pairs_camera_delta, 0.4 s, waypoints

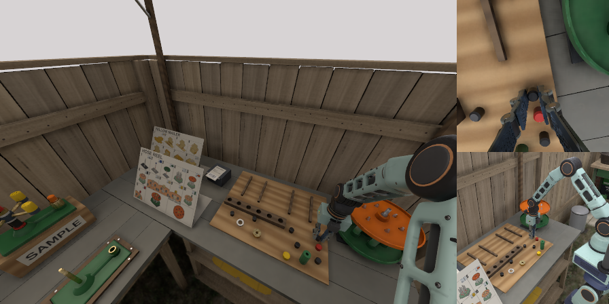R 404 373 675, 0 82 58, 91 24 -34, 20. Base. Camera 727, 0 -82 -57

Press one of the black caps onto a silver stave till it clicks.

position x=+0 y=-7 z=-5 grip=-20 | base forward=+0 left=+0 turn_left=+0.0
